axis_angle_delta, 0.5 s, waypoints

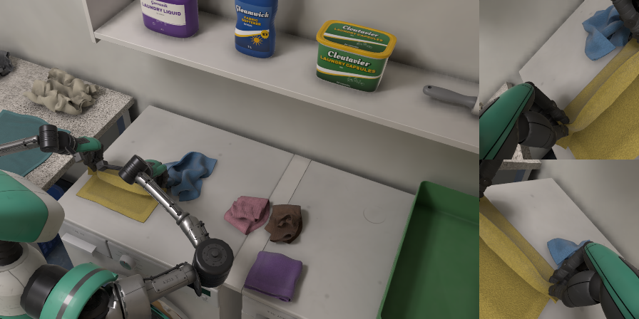R 539 -48 915, 0 0 -100, 97 25 0, 0, tips 15 37 125, 21 52 126, 3 50 126, -13 47 122, -28 49 109. L 535 151 916, 1 0 -100, -97 23 -1, 0, tips 14 -38 125, 22 -52 126, 1 -50 126, -13 -47 121, -27 -49 109. Base. Camera -224 -719 2066, 62 30 -72, 44 -90 0

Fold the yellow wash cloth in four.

right position: -3.8 0.0 -2.9; rotation: -0.26 0.35 -0.90 0.2; thumb: 0.6 4.3 -2.4; index: -0.3 -2.4 -1.2; middle: 0.1 -1.1 -0.6; ring: 0.0 0.1 0.0; little: 0.0 0.0 0.0
left position: -3.9 0.1 -3.0; rotation: 0.27 0.39 0.88 1.1; thumb: 0.7 -4.1 -2.2; index: -0.4 2.6 -1.3; middle: 0.4 1.3 -0.7; ring: 0.0 0.0 0.0; little: 0.0 0.0 0.0
base: 0.0 0.1 0.0
